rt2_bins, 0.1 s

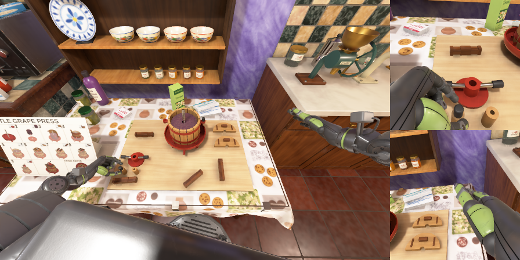R 459 -241 286, 7 67 -74, 99 -10 1, 28, tips 55 104 74, 26 141 100, 5 154 102, -18 145 97, -40 123 85. L 272 416 68, 27 -56 -78, -90 -44 0, 16, tips 15 -25 124, 15 -69 125, 7 -43 74, -10 -40 66, -21 -40 59. Base. Camera 94 16 674, 61 14 -78, 22 -98 0

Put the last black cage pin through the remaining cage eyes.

0 128 128 128 128 128 128 179 128 128 128 128 128 128 128 128 128 128 128 128 128 128 128 128 128 128 128 128 128 216 128 126 128 128 130 128 128 128 128 128 128 128 128 128 128 128 128 128
